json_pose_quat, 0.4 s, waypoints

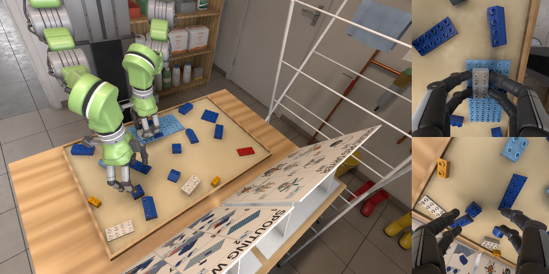R 587 -185 921, 14 15 -98, -71 70 0, 74, tips 19 -45 147, 18 45 147, -18 45 147, -18 -45 147. L 420 -64 896, 0 0 -100, -100 1 0, 31, tips 18 23 146, 18 -24 147, -18 -23 146, -18 23 146. Base. Camera 933 -294 1448, -48 51 -71, 61 78 15
{"right": {"position": [0.587, -0.185, 0.921], "rotation": [0.096, -0.384, 0.918, 0.041], "gripper": 0.074, "thumb": [0.019, -0.045, 0.147], "index": [0.018, 0.045, 0.147], "middle": [-0.018, 0.045, 0.147], "ring": [-0.018, -0.045, 0.147]}, "left": {"position": [0.420, -0.064, 0.896], "rotation": [0.000, -0.702, 0.712, -0.001], "gripper": 0.031, "thumb": [0.018, 0.023, 0.146], "index": [0.018, -0.024, 0.147], "middle": [-0.018, -0.023, 0.146], "ring": [-0.018, 0.023, 0.146]}, "base": [0.000, 0.000, 0.000]}

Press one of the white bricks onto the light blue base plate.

{"right": {"position": [0.572, -0.207, 0.918], "rotation": [0.096, -0.170, 0.981, 0.018], "gripper": 0.075}, "left": {"position": [0.453, -0.057, 0.896], "rotation": [0.001, -0.703, 0.711, -0.001], "gripper": 0.055, "thumb": [0.018, 0.035, 0.146], "index": [0.018, -0.036, 0.147], "middle": [-0.018, -0.035, 0.146], "ring": [-0.018, 0.035, 0.146]}}
